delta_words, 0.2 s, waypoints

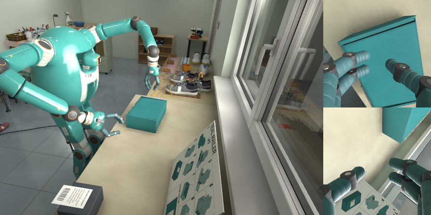R -176 582 803, 77 51 38, 17 -74 65, 34, tips 0 -27 145, 12 25 147, -12 25 147. L -30 531 1190, 1 100 -1, 81 -2 -59, 22, tips 0 21 145, 12 -18 147, -12 -18 147. Base. Camera 1476, 3 49 87, 100 -6 0

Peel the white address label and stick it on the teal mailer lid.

R left 24 down 5 near 34 tipaway 4 cw 9 tipright 3 close 1t500500500i500499500m500500500 L right 18 down 4 away 15 tipnear 2 cw 6 tipright 3 close 11t500493497i500510497m500510497
